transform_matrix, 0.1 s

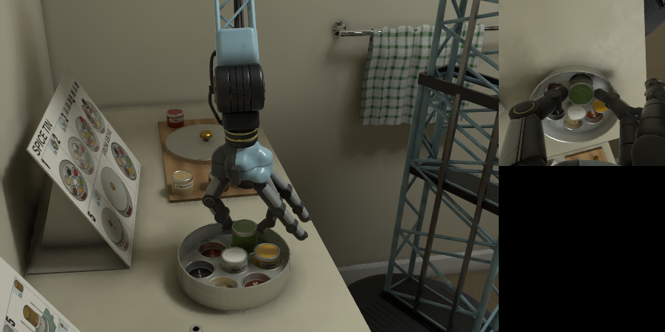R 645 -37 77, -4 3 -100, -66 75 5, 46, tips 0 -37 176, 30 113 166, 0 33 178, -30 113 167. Camera 1235 704 711, -55 -69 -47, -78 62 2
matrix: -0.754 -0.656 -0.039 0.645 -0.657 0.753 0.034 -0.037 0.007 0.051 -0.999 0.077; gripper: 0.046; thumb: 0.000 -0.037 0.176; index: 0.030 0.113 0.166; middle: 0.000 0.033 0.178; ring: -0.030 0.113 0.167

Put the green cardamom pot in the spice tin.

matrix: -0.754 -0.656 -0.035 0.644 -0.657 0.753 0.034 -0.036 0.004 0.048 -0.999 0.065; gripper: 0.032; thumb: 0.000 -0.035 0.176; index: 0.030 0.114 0.165; middle: 0.000 0.029 0.178; ring: -0.030 0.118 0.162
